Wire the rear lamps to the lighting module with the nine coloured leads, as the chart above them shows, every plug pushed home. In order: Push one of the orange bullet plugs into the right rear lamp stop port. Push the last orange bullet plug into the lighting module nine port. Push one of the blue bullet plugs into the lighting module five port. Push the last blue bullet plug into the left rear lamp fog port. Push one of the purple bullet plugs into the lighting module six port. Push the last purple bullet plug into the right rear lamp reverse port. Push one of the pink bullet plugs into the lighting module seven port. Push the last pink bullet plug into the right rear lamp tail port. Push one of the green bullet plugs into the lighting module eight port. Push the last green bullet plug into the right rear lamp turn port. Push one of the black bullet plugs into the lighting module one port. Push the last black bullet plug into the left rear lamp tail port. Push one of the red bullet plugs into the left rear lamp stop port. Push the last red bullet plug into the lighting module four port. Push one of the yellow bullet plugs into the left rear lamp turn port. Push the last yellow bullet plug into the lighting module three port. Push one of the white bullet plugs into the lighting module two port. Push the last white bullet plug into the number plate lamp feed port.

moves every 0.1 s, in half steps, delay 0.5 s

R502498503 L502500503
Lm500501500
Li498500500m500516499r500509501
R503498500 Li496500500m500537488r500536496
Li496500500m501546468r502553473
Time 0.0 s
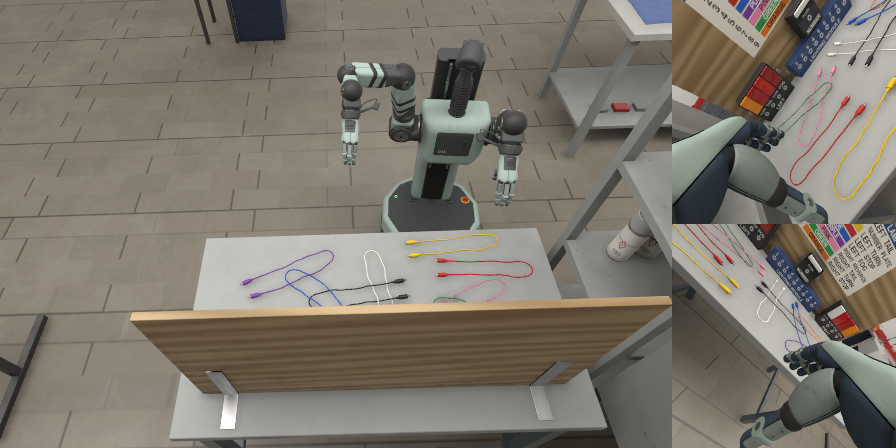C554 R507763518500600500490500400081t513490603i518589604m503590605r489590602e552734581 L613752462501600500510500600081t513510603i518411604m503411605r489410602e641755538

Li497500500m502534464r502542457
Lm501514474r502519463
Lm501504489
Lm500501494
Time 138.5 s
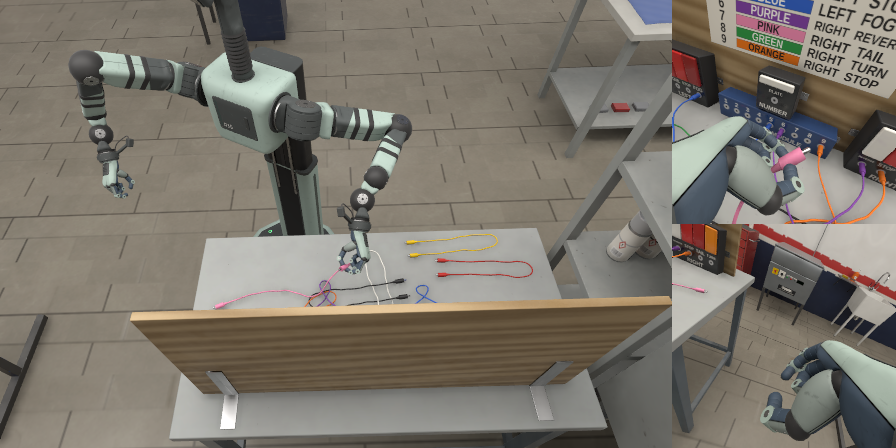C554 R320771485541591490476500403010t514524591i515555592m505537563r491534556e326671511 L497765400437558448429484568002t515472590i516452592m505462553r492463547e541730507

L503538469515464494500
L504540468517462493500
L503542469517464493500
L498550465514468495500
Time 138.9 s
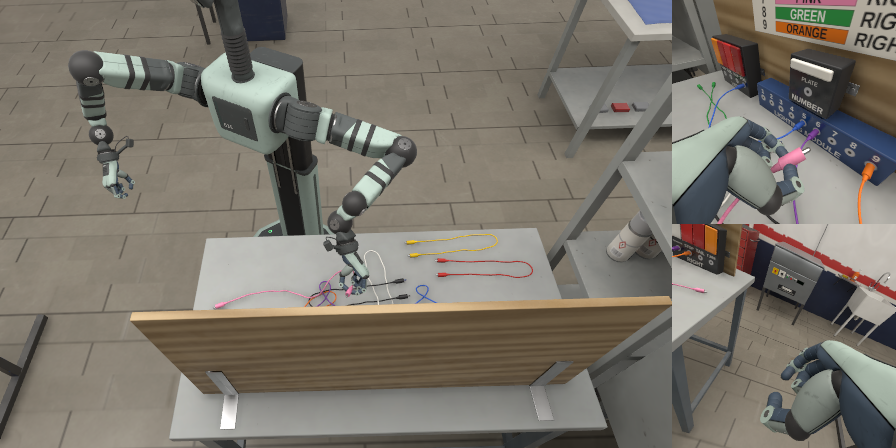C554 R320771484541591490476500403010t514524591i515555592m505537563r491534556e326671511 L501777388469571437406487532002t515472590i516452592m505462553r492463547e538721469

L499568457510476498500
L500574451506486498500
L501562456503494500500
L500538468
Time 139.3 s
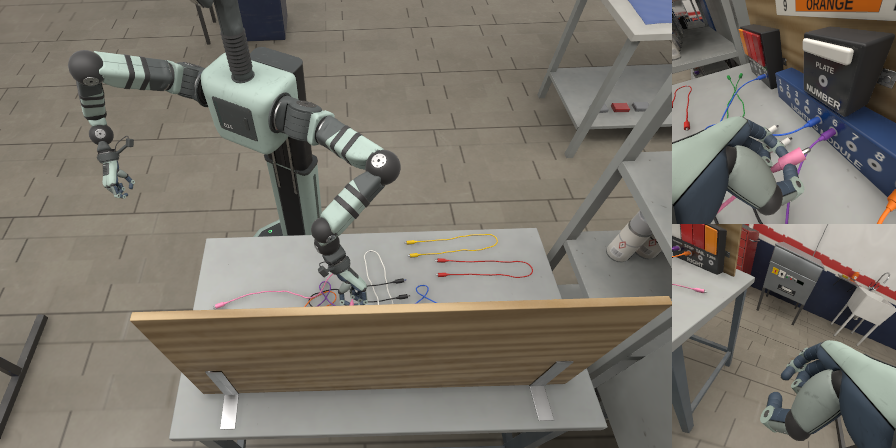C554 R320771485541591490476500403010t514524591i515555592m505537563r491534556e326671511 L502785382486578439401489510002t515472590i516452592m505462553r492463547e524707446

L500516486
Lt502482490i504517488
Lt502486493i503514492m500500499r500500499
Lt501491496i502510495
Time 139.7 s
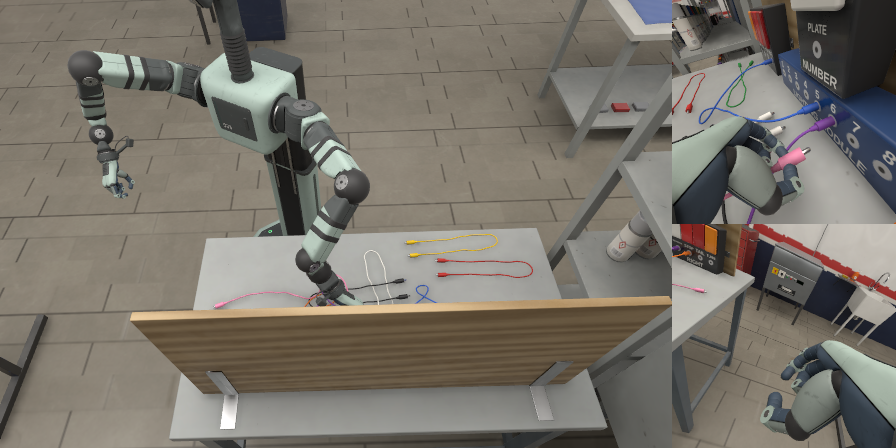C554 R320771485541591490476500403010t514524591i515555592m505537563r491534556e326671511 L502799372496582443401492494002t515472590i516452592m505462553r492463547e504707431

L501498502
L502498489502500499500
L503498476504500499500m500500501r500500501
L501498467507500500500
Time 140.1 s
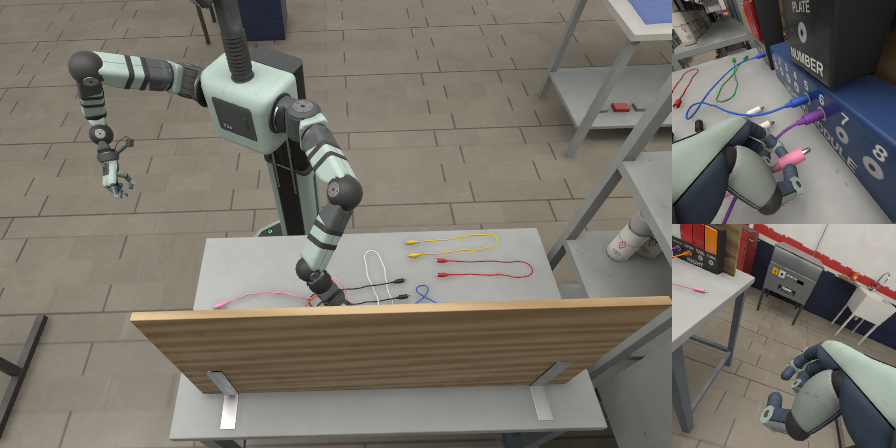C554 R320771485541591489476500403010t514524591i515555592m505537563r491534556e326671511 L502802369496582443401491494002t514472590i515452592m505462553r492463547e499710428

L501498467507500500500
L502498472
L501498480501502502500
L501498487
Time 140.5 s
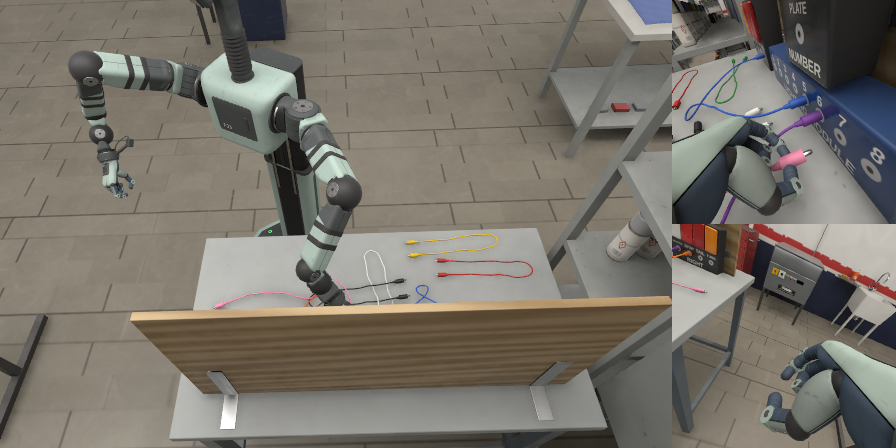C554 R320771485541591490476500403010t514524591i515555592m505537563r491534556e326671511 L502802367496582444401491494003t514472590i517452592m506462552r492463546e499711428

L501496492500500500500
L502498496
hold
Lt502488495i500512493
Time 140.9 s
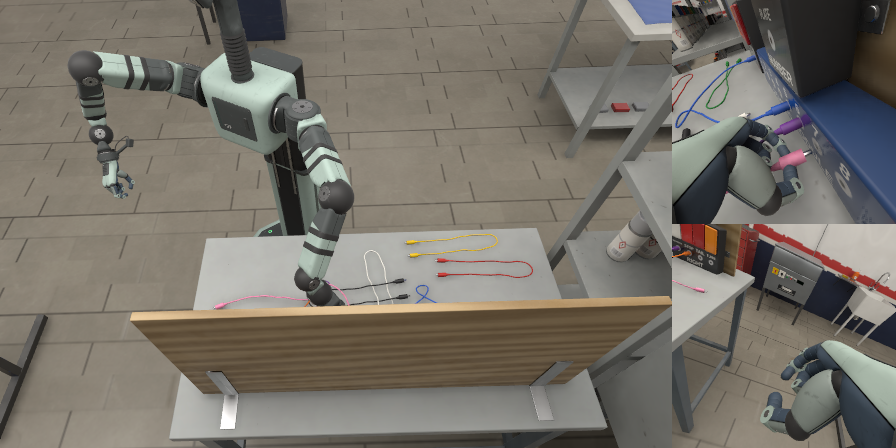C554 R320771485541591490476500403010t514524591i515555592m505537563r491534556e326671511 L503803360496585447401491494003t514472590i517452592m505462553r492463547e493712426

Lt502486493i501514491
L500498497t503484492i501515490
Lt503482490i501517488
L499496496498500501500t504480488i503519486
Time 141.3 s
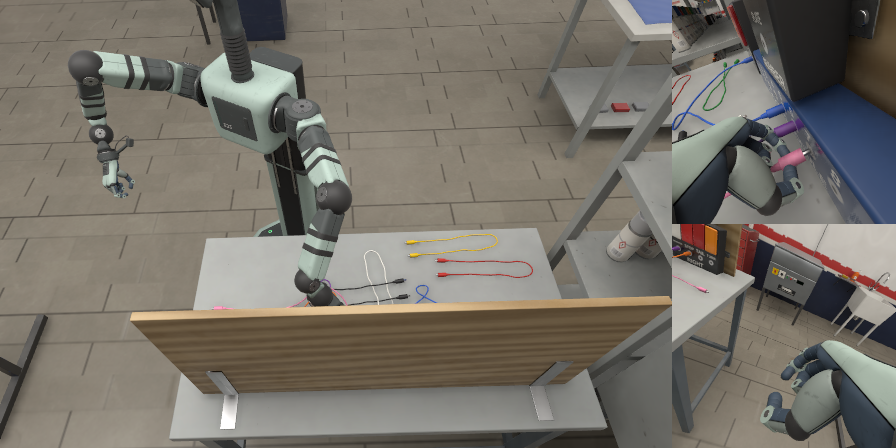C554 R320771485541591489476500403010t514524591i515555592m505537563r491534556e326671511 L503802359496585447401491494002t514472590i517452592m505462553r492463547e492713426

L497494492497496500500
L497492492
hold
L497496495498500501500
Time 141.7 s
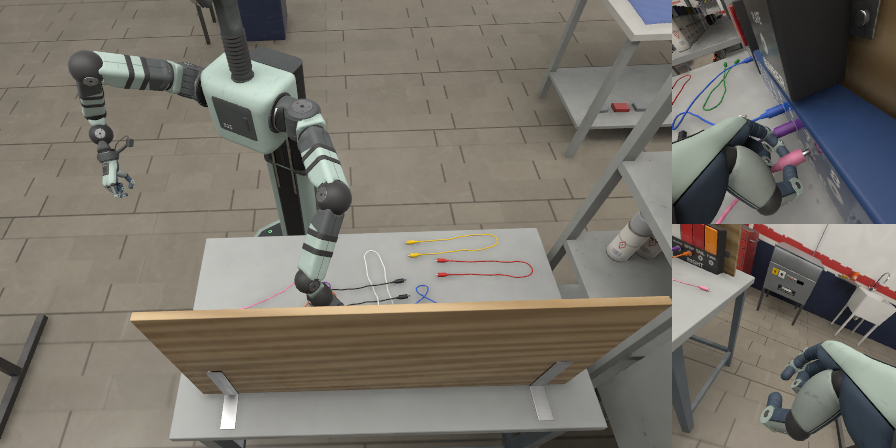C554 R320771485541591489476500403010t514524591i515555592m505537563r491534556e326671511 L503802359496585447401491494002t513472590i516452592m505462553r492463547e492713426

hold
hold
L498496497
L498494494496500501500
